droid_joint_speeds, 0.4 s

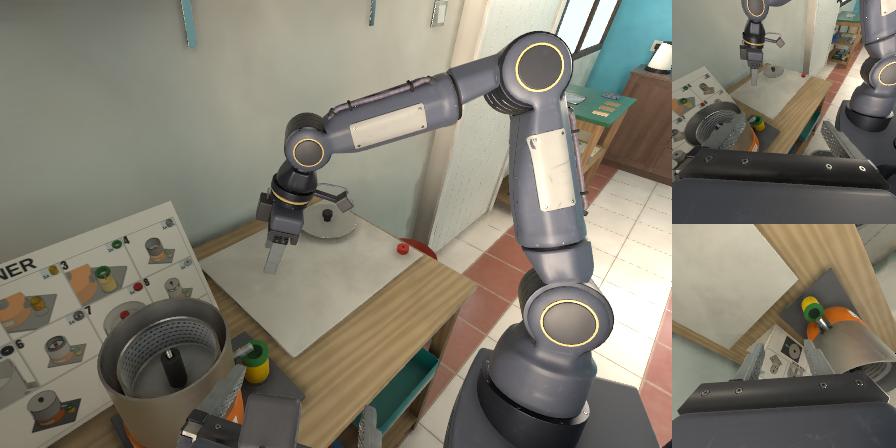R joints 7 23 18 93 -28 55 -2, 529 -198 245, 26 10 -96, -37 93 0, 56. L joints 3 -2 -2 115 46 70 65, 363 104 368, 12 -88 -47, -99 -6 -14, 110. Torso joints 505. Base. Camera 303 266 689, 19 -79 -59, -96 -27 5

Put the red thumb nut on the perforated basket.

[0.49, -0.16, -0.08, 0.14, 0.18, 0.01, -0.68, 0.49, 0.00, 0.00, 0.00, 0.00, 0.00, 0.00, 0.00, 0.00, 0.000, 0.000, 0.000, 0.000]
